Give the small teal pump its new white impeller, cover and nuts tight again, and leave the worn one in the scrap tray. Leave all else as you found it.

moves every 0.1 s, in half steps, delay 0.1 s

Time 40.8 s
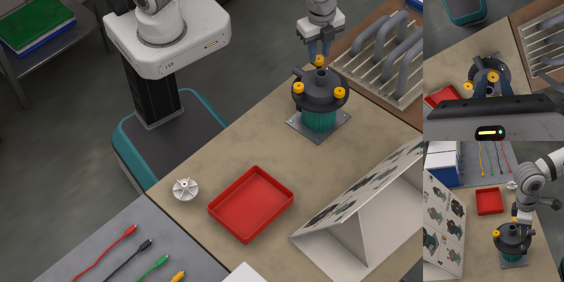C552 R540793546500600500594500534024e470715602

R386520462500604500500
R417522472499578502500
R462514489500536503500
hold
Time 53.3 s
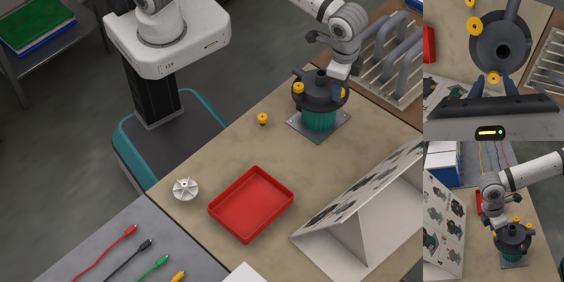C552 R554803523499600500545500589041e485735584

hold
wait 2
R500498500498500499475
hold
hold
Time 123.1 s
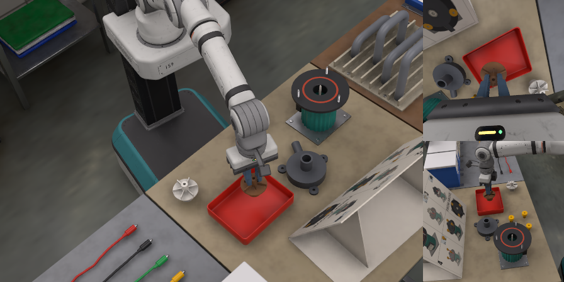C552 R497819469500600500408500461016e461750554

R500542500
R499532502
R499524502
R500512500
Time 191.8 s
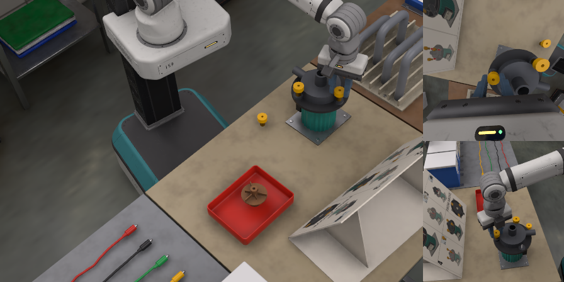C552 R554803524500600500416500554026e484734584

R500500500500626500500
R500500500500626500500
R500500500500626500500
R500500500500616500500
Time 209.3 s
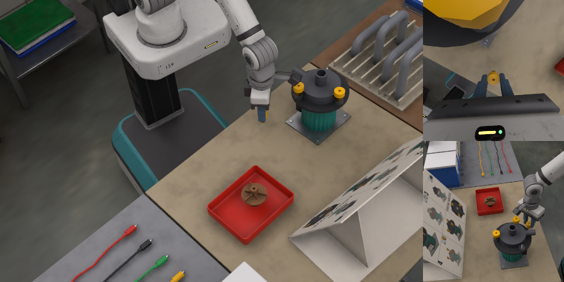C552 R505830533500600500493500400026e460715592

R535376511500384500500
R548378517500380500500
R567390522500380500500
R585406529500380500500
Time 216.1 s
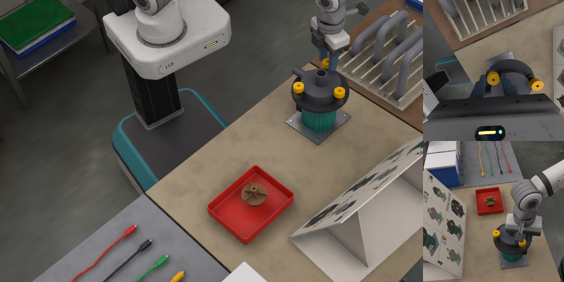C552 R549803549500600500554500416034e476719600

R500500500500374500500
R500500500500382500500
R500500500500424500500
R500498500500470500500
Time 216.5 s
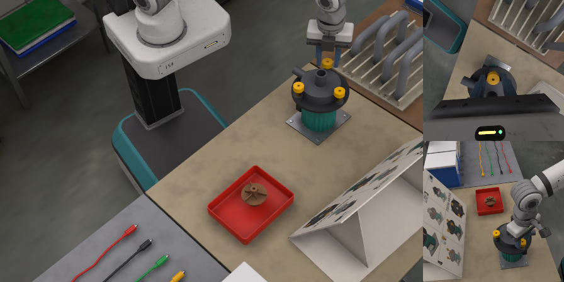C552 R549803549500600500599500488034e476719600

hold
hold
R499500502500516500481
R499500502500538500500
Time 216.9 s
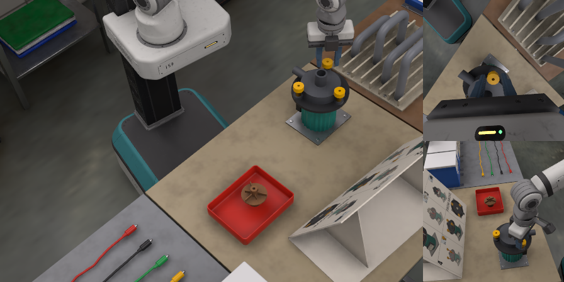C552 R549803549500600500600500501034e476719600

R500500500498574499500
R500500500498604499500
R500500500500620500500
R500500500500624500500
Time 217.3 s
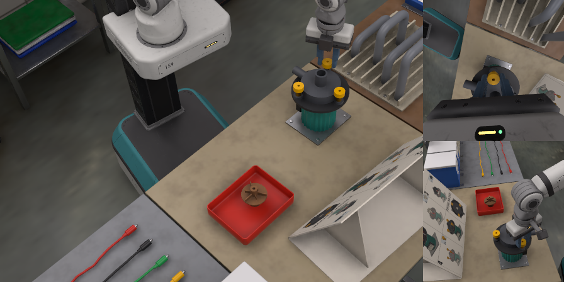C552 R549803549500600500589500455026e476719600

R500500500500626500500
R500500500500626500500
R500500500500626500500
R500500500500626500500
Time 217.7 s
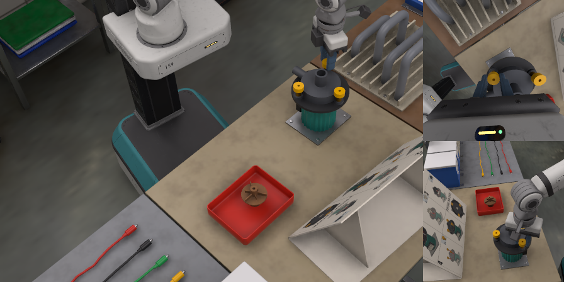C552 R549803549500600500521500402026e476719600

R500500500500626500500
R500500500500626500500
R500500500500626500500
R500500500500626500500
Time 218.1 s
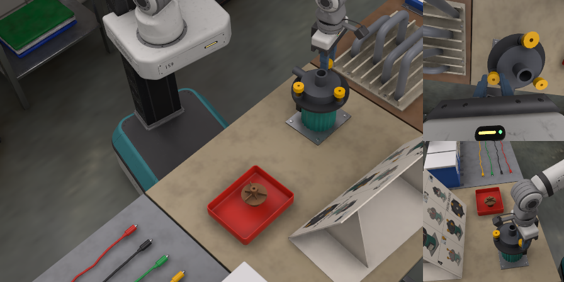C552 R549803549500600500445500416026e476719600

R500500500500624500500
R500500500500624500500
R500500500500626500500
R500500500500626500500
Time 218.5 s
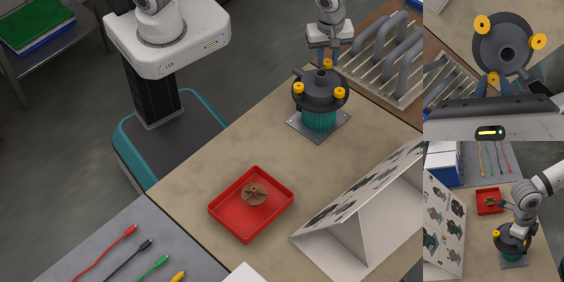C552 R549803549500600501400500501026e476719600

R500500500500626500500
R500500500500626500500
R500500500500626500500
R500500500500624500500
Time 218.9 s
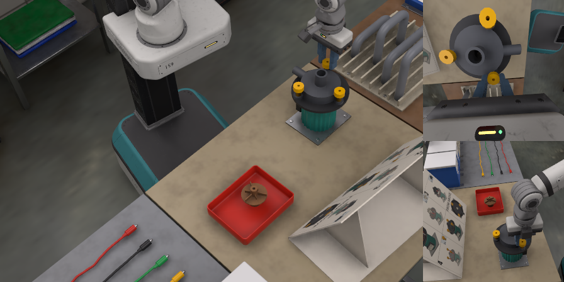C552 R549803549500600500439500579026e476719600

R500500500500624500500
R500500500500614500510
R500500500500562500509
R500500500500496500500
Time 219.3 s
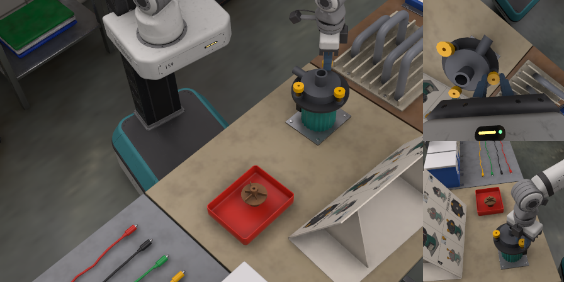C552 R549803549500600500521500598026e476719600

R500500500500434500500
R500500500500394500500
R500500500500378500500
R500500500500376500500
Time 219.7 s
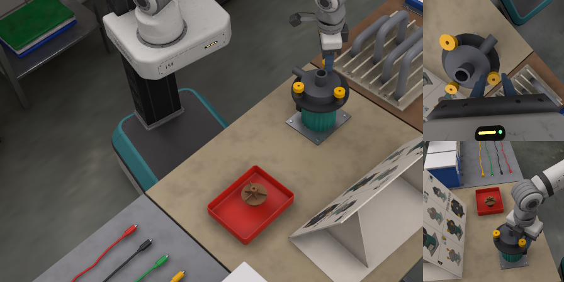C552 R549803549500600500488500599035e476719600

R500500500500374500500
R500500500500374500500
R500498500500374500500
R500498500500374500500
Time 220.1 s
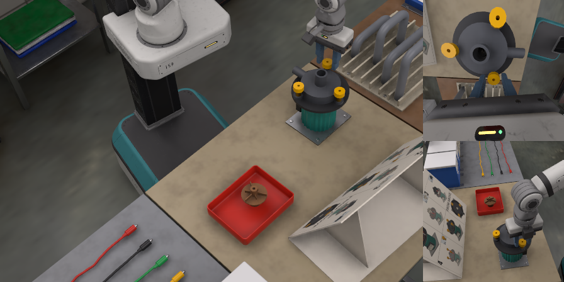C552 R549803549500600500415500552035e476719600

R499500502500376500500
R499500502500376500500
R500500500499374502500
R500498500499374502500
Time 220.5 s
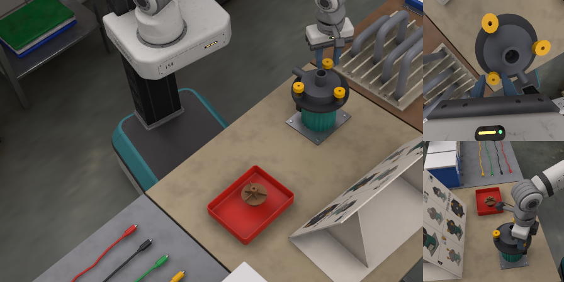C552 R549803549500600500403500477035e476719600

R500500500500374500500
R500500500500374500500
R500500500500376500500
R500500500500376500500
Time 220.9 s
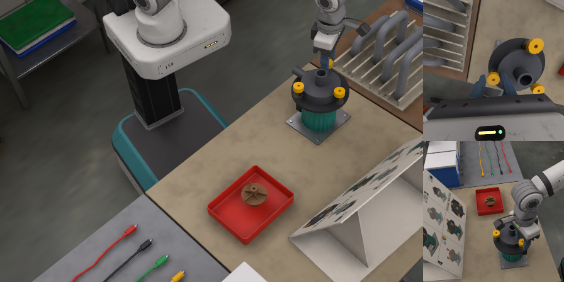C552 R549803549500600500468500405035e476719600

R500500500500374500500
R499500502500374500500
R499498502499374502500
R500498500499376502500
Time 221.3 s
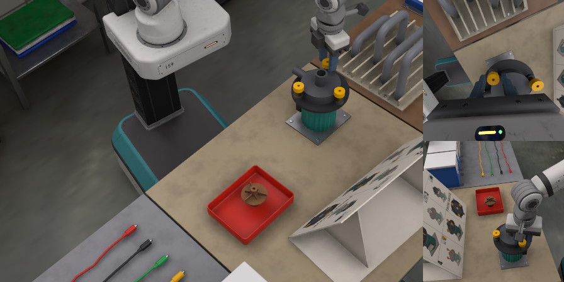C552 R549803549500600500554500416035e476719600

R500498500500376500500
R500500500500386500481
R500500500500440500500
R500500500500504500500
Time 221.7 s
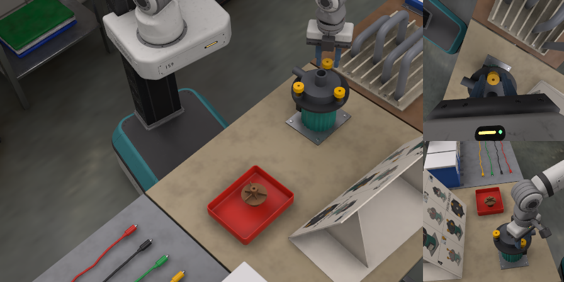C552 R549803549500600500597500478035e476719600

R500500500500566500500
R500500500500606500500
R500500500500622500500
R500500500500624500500
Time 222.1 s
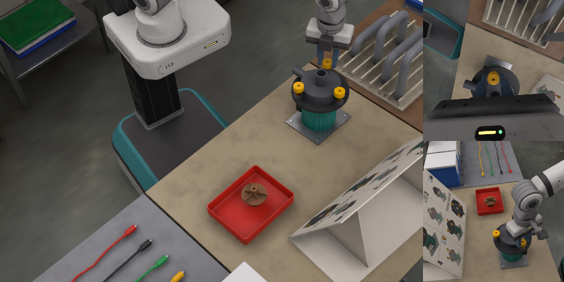C552 R549803549500600500589500455026e476719600

R500500500500626500500
R500500500500626500500
R500500500500626500500
R500500500500626500500
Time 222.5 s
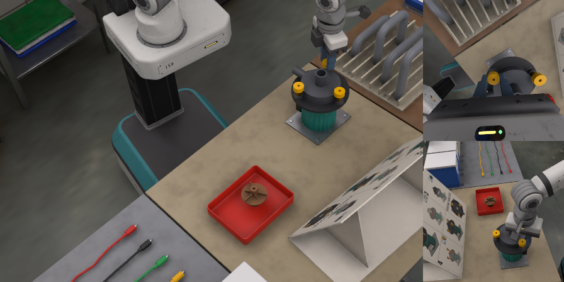C552 R549803549500600500520500402026e476719600

R500500500500626500500
R500500500500626500500
R500500500500626500500
R500500500500624500500
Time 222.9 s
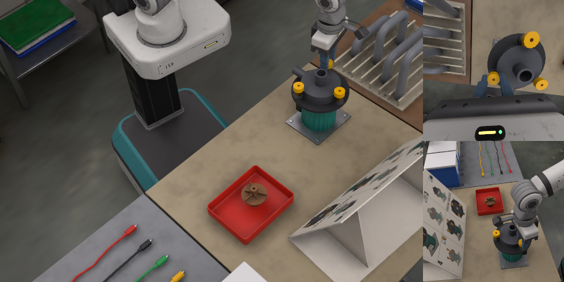C552 R549803549500600501436500423026e476719600

R500500500500624500500
R500500500500626500500
R500500500499626502500
R500500500499626502500
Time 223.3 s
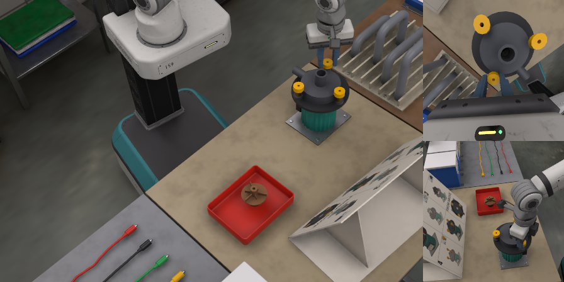C552 R549803549500600501400500502026e476719600

R500500500500626500500
R500500500500626500500
R500500500500624500500
R500500500500624500500
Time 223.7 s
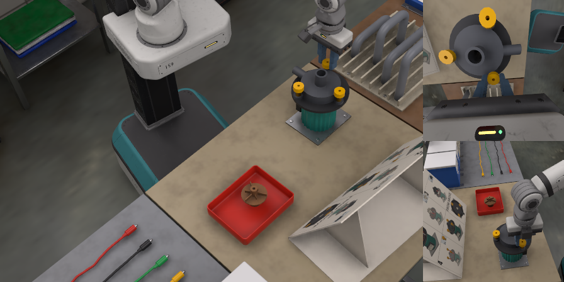C552 R549803549500600500439500579026e476719600

R500500500500626500500
R500500500500618500500
R500500500500576500500
R500500500500530500500
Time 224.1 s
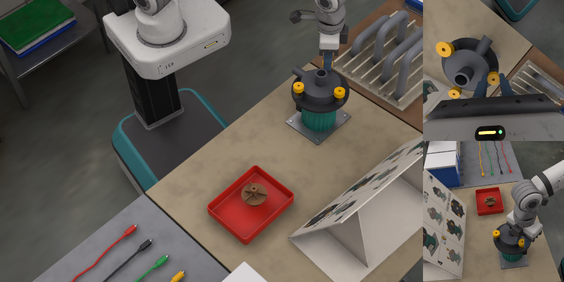C552 R549803549500600500522500598026e476719600

hold
hold
R500500500500484500510
R500500500500464500509
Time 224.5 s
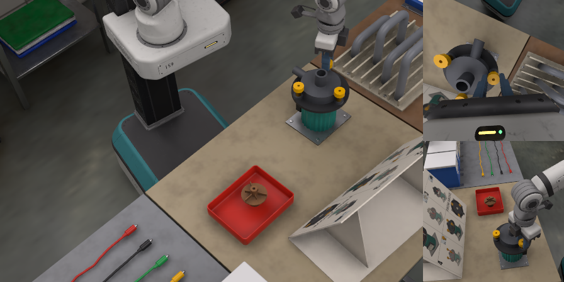C552 R549803549500600500535500594026e476719600

R500500500500426500500
R500500500500394500500
R500500500500378500500
R500500500500376500500
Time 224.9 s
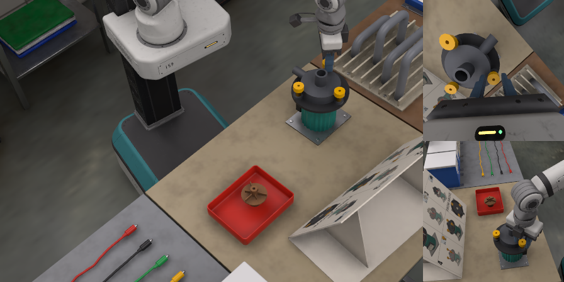C552 R549803549500600500487500599035e476719600

R500500500500376500500
R500498500500374500500
R500498500500374500500
R500500500500374500500
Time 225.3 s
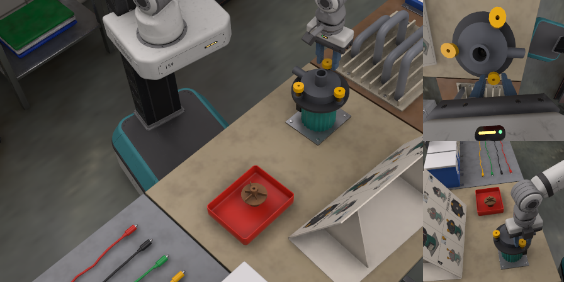C552 R549803549500600500415500552035e476719600

R499500502500376500500
R499500502500376500500
R500498500500374500500
R500500500500374500500
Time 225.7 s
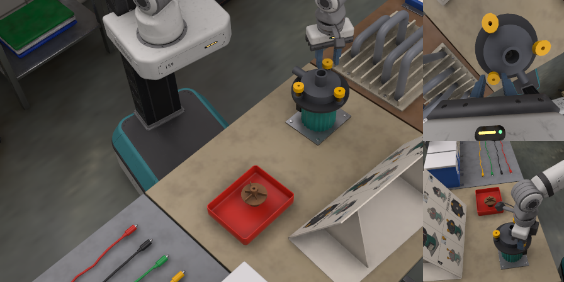C552 R549803549500600500406500467035e476719600

R500500500499374502500
R500500500499376502500
R500498500500376500500
R500500500500374500500
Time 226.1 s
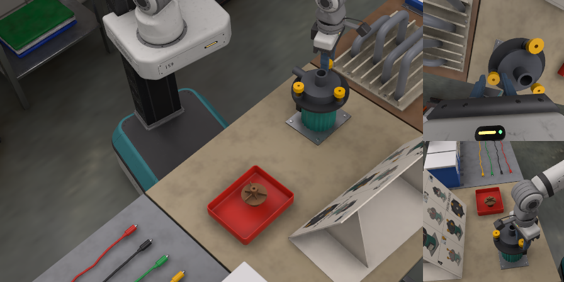C552 R549803549500600500457500409035e476719600

R500500500500374500500
R499500502500374500500
R500500500500376500500
R498498499500376500500
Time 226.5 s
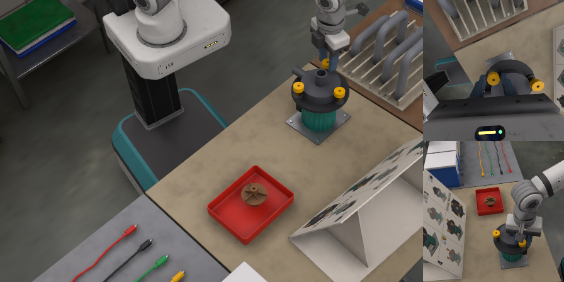C552 R549803549500600500554500416035e476719600

R500498500500374500500
R500500500500374500500
R500500500500374500500
R500500500500386500481
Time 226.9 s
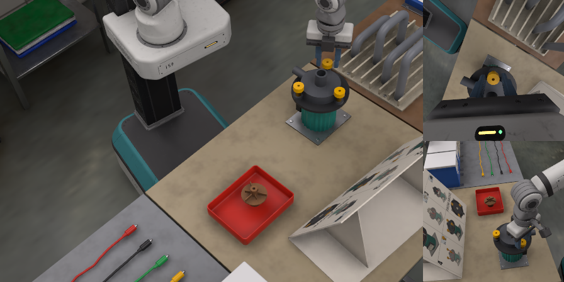C552 R549803549500600500599500489035e476719600

R499500502500440500500
R499500502500506500500
R500500500500566500500
R500500500500604500500
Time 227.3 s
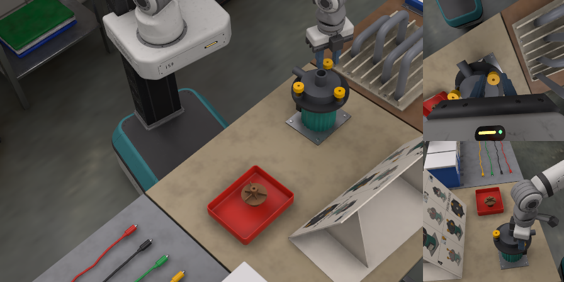C552 R549803549500600500593500537035e476719600

R500500500500622500500
R500498500500626500500
R500498500500626500500
R500500500499624502500
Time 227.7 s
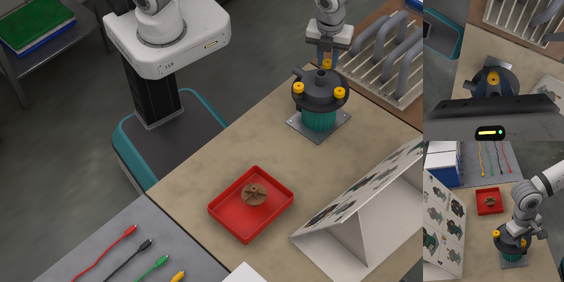C552 R549803549500600501589500455026e476719600

R500500500499624502500
R500500500500626500500
R500500500500626500500
R500500500500626500500
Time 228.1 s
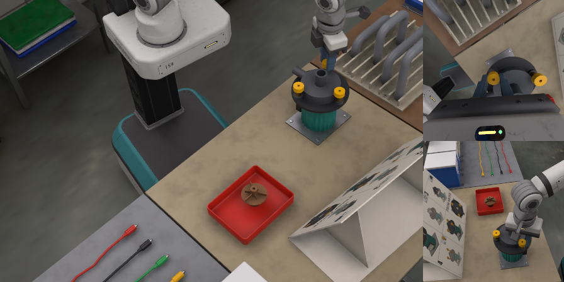C552 R549803549500600500521500402026e476719600

R500500500500626500500
R500500500500626500500
R500500500500626500500
R500500500500624500500
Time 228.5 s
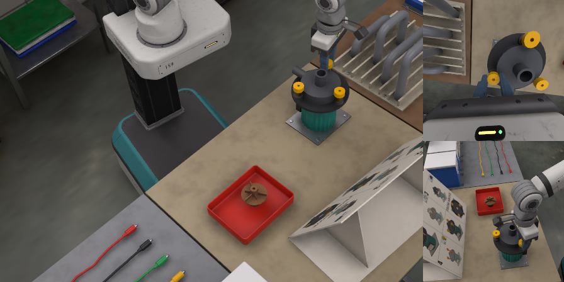C552 R549803549500600500436500423026e476719600

R500500500500624500500
R500500500500626500500
R500500500500626500500
R500498500500626500500
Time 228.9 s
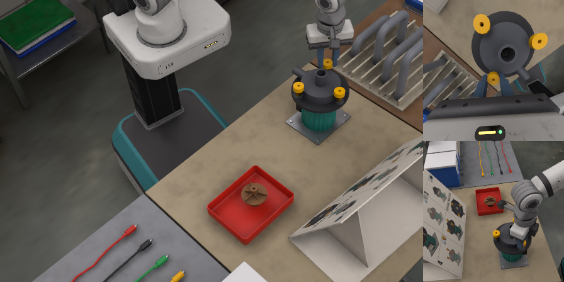C552 R549803549500600500400500502026e476719600

R500498500500626500500
R500500500500626500500
R500500500500624500500
R500500500500624500500
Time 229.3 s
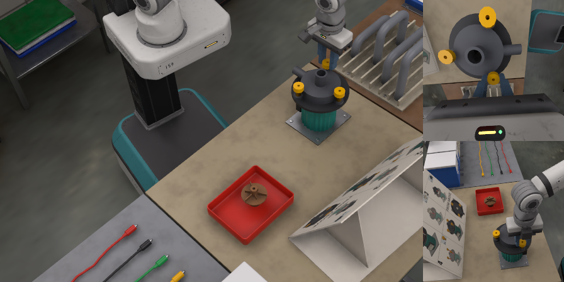C552 R549803549500600500439500579026e476719600

R500500500500626500500
R500500500500618500500
R500500500500576500500
R500500500500530500500
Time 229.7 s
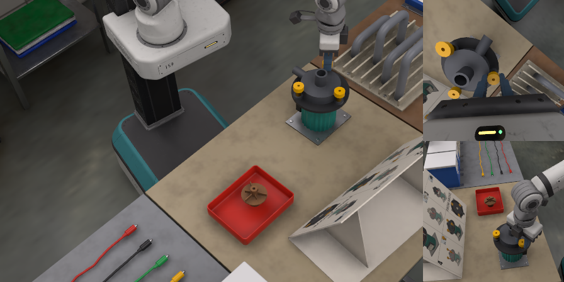C552 R549803549500600500522500598026e476719600

hold
hold
R500498500500484500510
R500498500500464500509
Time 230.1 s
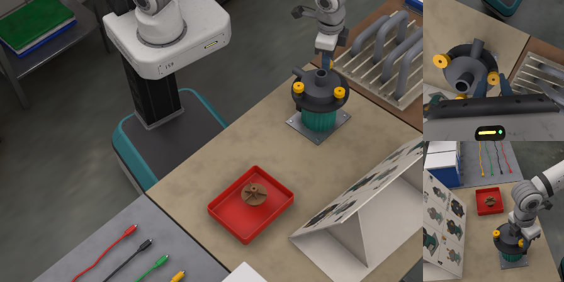C552 R549803549500600500535500594026e476719600

R500498500500430500500
R500500500500398500500
R500500500500382500500
R499500502500380500500
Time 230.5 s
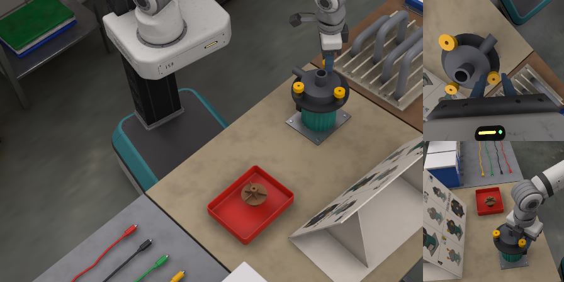C552 R549803549500600500489500599035e476719600

R499500502500380500500
R500500500500378500500
R500500500500378500500
R500498500500380500500
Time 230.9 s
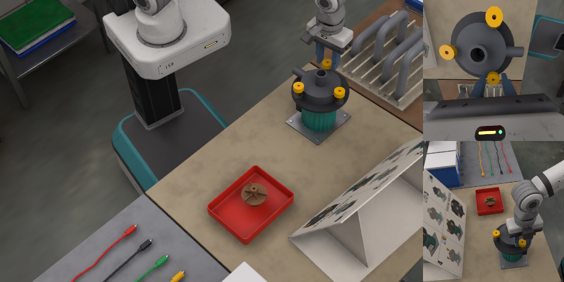C552 R549803549500600500417500556035e476719600

R500498500500380500500
R500500500499380502500
R500500500499380502500
R499500502500380500500
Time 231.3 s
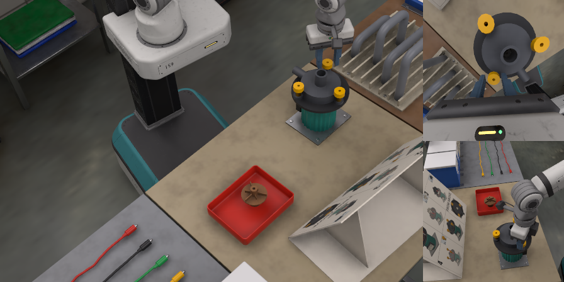C552 R549803549500600500404500474035e476719600

R500498500500378500500
R498500499500378500500
R500500500500380500500
R500500500502380501500
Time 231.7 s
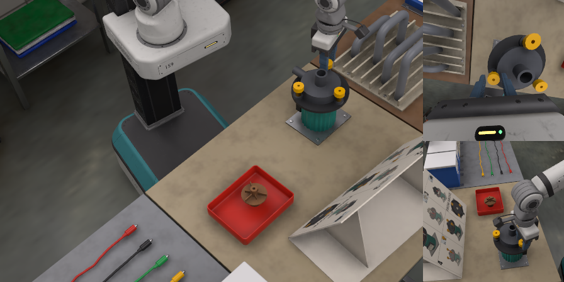C552 R549803549500600500458500409035e476719600

R500498500500380500500
R500500500500378500500
R499500502500378500500
R500500500500380500500
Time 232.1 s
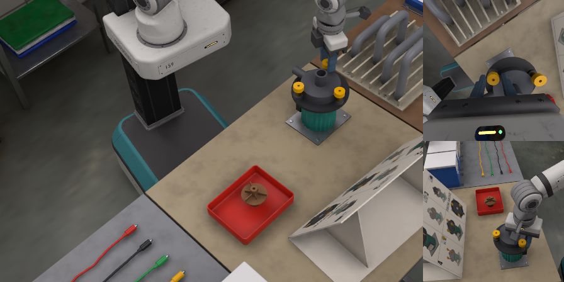C552 R549803549500600501541500409035e476719600

R500500500500380500500
R500500500500380500500
R499498502500380500500
R500498500500380500500
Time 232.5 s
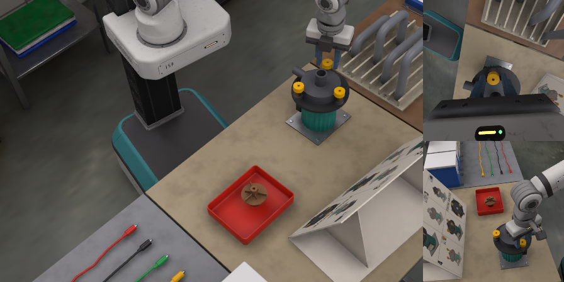C552 R549803549500600501596500472035e476719600

R500500500500378500500
R500500500500388500481
R500500500500442500500
R499498502498506499500
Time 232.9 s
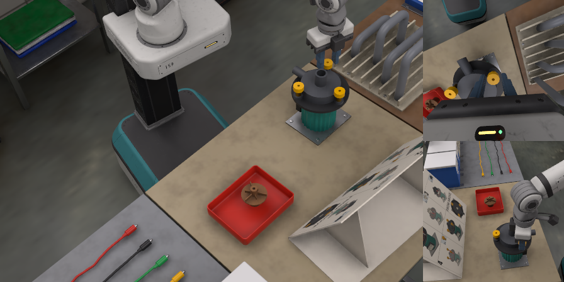C552 R549803549499600500585500553035e476719600

R500500500498566499500
R500500500500602500500
R500500500500618500500
R500500500500622500500
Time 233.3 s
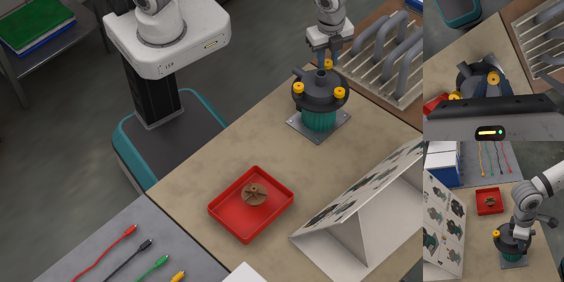C552 R549803549500600500597500523026e476719600

R500500500500622500500
R502500501500620500500
R502500501500620500500
R502500501498622499500
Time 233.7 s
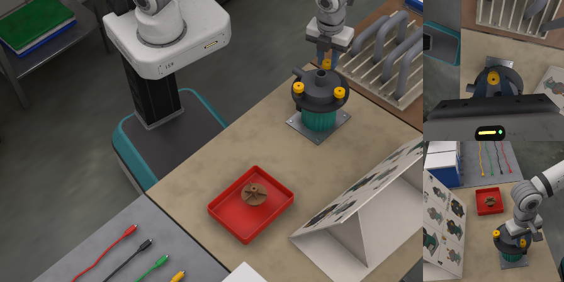C552 R549803549500600500581501441026e476719600

R502500501498622499500
R502500501498620499500
R502500501498620499500
R502500501498620499500
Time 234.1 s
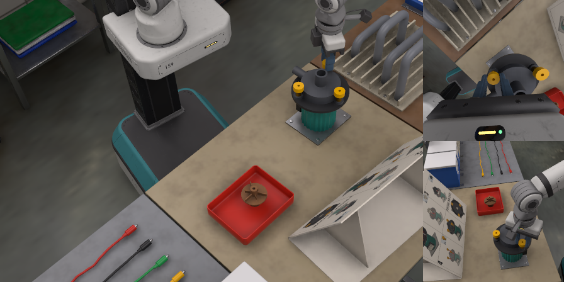C552 R549803549500600501507501400026e476719600

R500500500498622499500
R501500498500622500500
R501500498500620500500
R501500498499620502500
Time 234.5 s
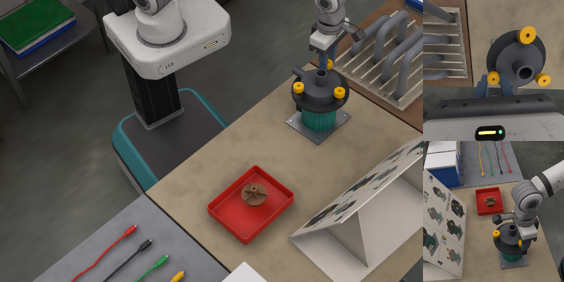C552 R549803549500600501429501430026e476719600

R501500498499620502500
R500500500499622502500
R500500500499622502500
R500500500499620502500
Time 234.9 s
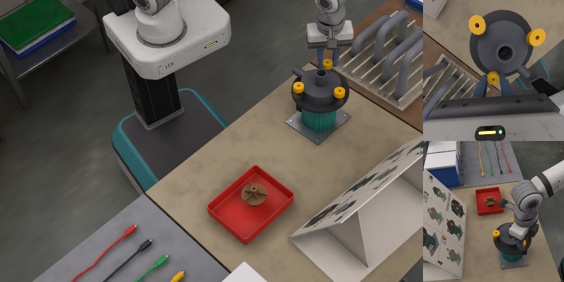C552 R549804549500600501400500509026e476719600

R500500500500620500500
R500500500500622500500
R500500500500622500500
R500500500500620500500
